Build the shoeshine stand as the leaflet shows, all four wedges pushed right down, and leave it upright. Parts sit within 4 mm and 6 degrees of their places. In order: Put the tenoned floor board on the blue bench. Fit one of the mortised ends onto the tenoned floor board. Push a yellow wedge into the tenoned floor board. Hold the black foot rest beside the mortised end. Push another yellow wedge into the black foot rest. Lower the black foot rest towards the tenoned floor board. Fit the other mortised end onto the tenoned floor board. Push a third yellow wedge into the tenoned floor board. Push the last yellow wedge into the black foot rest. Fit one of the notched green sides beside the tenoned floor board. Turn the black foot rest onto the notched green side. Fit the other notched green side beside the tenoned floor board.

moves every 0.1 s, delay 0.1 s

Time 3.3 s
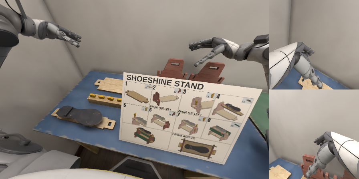C545 R579548362422557527509468594104t509490633i525612635m507613635r489613631e641590269 L435535370577558527539491409104t509510633i525388635m507387635r489387631e361569289

R500499499 L500499499
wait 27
R500497498 L500497498
R501494498e499495501 L500493498e500494501
R501490499e499491500 L501489499e500490501
R500487499e499487501 L501486499e501487501
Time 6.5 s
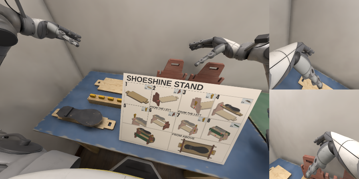C545 R580548362422557527509468594104t509490633i525612635m507613635r489613631e641591269 L435535370577558527539491409104t509510633i525388635m507387635r489387631e361569289

R500484499e499485501 L500484498e500484500
R500480499e499481501 L500480498e500481500
R500476498e499478501 L500477499e500478501
R500473498e500476502 L500474499e500475502
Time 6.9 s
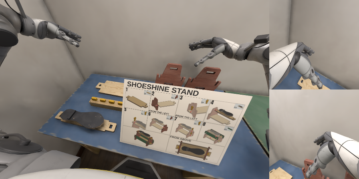C545 R579548362422557527509468594104t509490633i525612635m507613635r489613631e641592269 L435535370577558527539491409104t509510633i525388635m507387635r489387631e361570289

R500474499e500477503 L500474498e500475502
R501477499e500478502 L501476498e500477502
R501478499e499480501 L501477499e500478501
R500479499e499480501 L500478499e500479501
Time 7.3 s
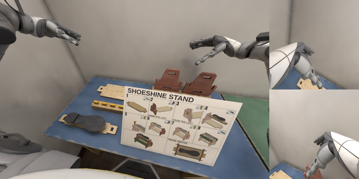C545 R579546362422557527509468594104t509490633i525612635m507613635r489613631e641590270 L435533370577558527539491409104t509510633i525388635m507387635r489387631e361568289

R500479499e499480501 L500479498e500480501
R500478498e499480501 L500478498e500479501
R500479498e499481501 L500479499e500480501
R500481499e499481501 L500480499e500481501
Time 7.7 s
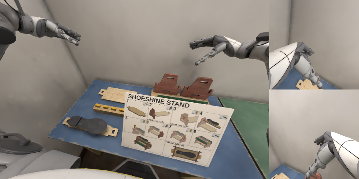C545 R579546362422557527509468594104t509490633i525612635m507613635r489613631e641590270 L435533370577558527539491409104t509510633i525388635m507387635r489387631e361568289

R501481499e499481501 L500481499e500481501
R501480499e499481501 L500480498e500481501
R500480498e499481501 L501480498e500481501
R500480498e499481501 L501480498e500480501
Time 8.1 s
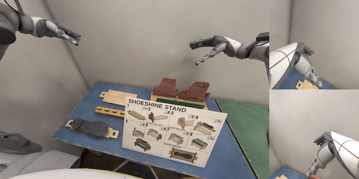C545 R579546362422557527509468594104t509490633i525612635m507613635r489613631e641590270 L435533370577558527539491409104t509510633i525388635m507387635r489387631e361568289

R500480499e499481501 L500480499e500480501
R500480499e499481501 L500480499e501480501
R500478499e499480501 L500478499e501479501
R501476498e499478502 L500476498e500477501
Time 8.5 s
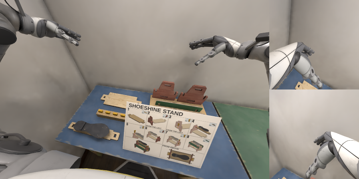C545 R579547362422557527509468594104t509490633i525612635m507613635r489613631e641590270 L435534370577558527539491409104t509510633i525388635m507387635r489387631e361568289

R501477498e499479501 L500477498e500478501
R500478498e499479501 L501477498e500478501
R500479499e499480501 L501478498e501479501
R500479499e499480501 L500479498e500479501
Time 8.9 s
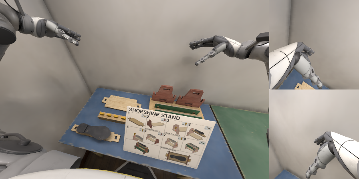C545 R579546361422557527509468594104t509490633i525612635m507613635r489613631e641590270 L435533370577558527539491409104t509510633i525388635m507387635r489387631e361568289

R500478499e499479501 L500478499e500479501
R500477498e499478501 L500477499e500478501
R501477498e499478501 L500477498e500477501
R501478498e499479501 L500478498e500478501
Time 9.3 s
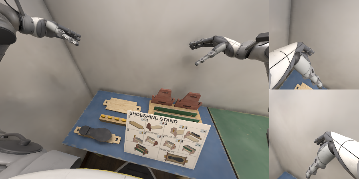C545 R579547361422557527509468594104t509490633i525612635m507613635r489613631e641590269 L435534370577558527539491409104t509510633i525388635m507387635r489387631e361569289

R500477499e499479502 L501477498e500478501
R500478499e499479502 L501477499e501478502
R500479498e499480501 L500478499e501479501
R501479498e499480501 L500479498e500479501
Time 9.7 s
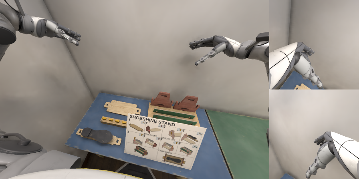C545 R579547362422557527509468594104t509490633i525612635m507613635r489613631e641590270 L435533370577558527539491409104t509510633i525388635m507387635r489387631e361568289

R501479498e499480501 L500479498e500480501
R500479498e499480501 L500479498e500479501
R500479499e499480501 L500480498e500480501
R500482499e498482501 L501482498e501482500
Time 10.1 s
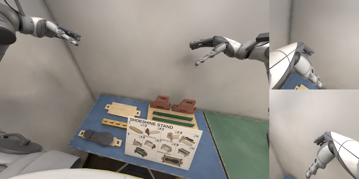C545 R579547361422557527509468594104t509490633i525612635m507613635r489613631e641591269 L435534370577558527539491409104t509510633i525388635m507387635r489387631e361569289

R500486498e498486499 L501486498e501486500
R500490498e499490500 L500490498e501490501
R501494498e499495501 L500494499e500494501
L500496499
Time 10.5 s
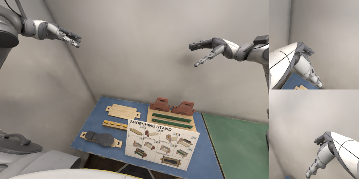C545 R579548361422557527509468594104t509490633i525612635m507613635r489613631e641591269 L435535370577558527539491409104t509510633i525388635m507387635r489387631e361569289

hold
R500499499
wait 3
L501500499
L504506503500501501500
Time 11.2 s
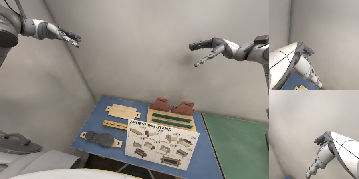C545 R579548362422557527509468594104t509490633i525612635m507613635r489613631e641591269 L435535370577558527539491409104t509510633i525388635m507387635r489387631e361569288

L508515508500502502500
L512526514500504503500
L517536518500506504500
L522546520501507506500
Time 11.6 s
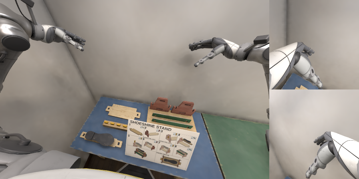C545 R579548362422557527509468594104t509490633i525612635m507613635r489613631e641591269 L438542374576560524536491407104t509510633i525388635m507387635r489387631e362571290

L528556520501509507500e511519511
L535565517502511508500e512521510
L540572511503512509500e514524510
L545576504503514510500e515524511
